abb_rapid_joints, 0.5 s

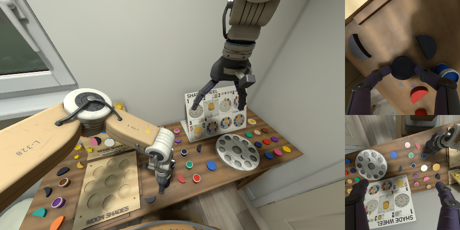R joints 138 8 -111 83 -84 48 69, 385 -141 390, 0 0 -100, 0 100 0, 126, tips 0 -74 146, 0 74 147. L joints 88 -10 -121 95 -60 -6 2, 278 38 21, 0 0 -100, 98 -22 0, 43, tips 0 30 146, 0 -29 146. Torso joints 567. Base. Camera 101 0 621, 72 1 -69, 1 -100 0
T_ROB_R: MoveAbsJ [137.6,7.6,-111.4,83.2,-84.0,47.6,68.9], vmax, fine, tool0;
T_ROB_R: g_MoveTo 126.1;
T_ROB_R: Set_thumb [0.0,-74.4,146.1];
T_ROB_R: Set_index [0.0,73.6,146.7];
T_ROB_L: MoveAbsJ [87.6,-10.0,-121.4,94.8,-59.6,-5.6,1.6], vmax, fine, tool0;
T_ROB_L: g_MoveTo 42.7;
T_ROB_L: Set_thumb [0.0,30.4,145.9];
T_ROB_L: Set_index [0.0,-28.9,146.3];
Set_torso [566.8];
Set_base [0.0,0.0,0.0];

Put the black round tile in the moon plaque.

T_ROB_L: MoveAbsJ [91.4,6.6,-117.6,107.2,-63.5,-7.4,19.8], vmax, fine, tool0;
T_ROB_L: g_MoveTo 27.7;
T_ROB_L: Set_thumb [0.0,21.0,144.0];
T_ROB_L: Set_index [0.0,-15.2,143.2];
Set_base [0.2,0.0,0.0];
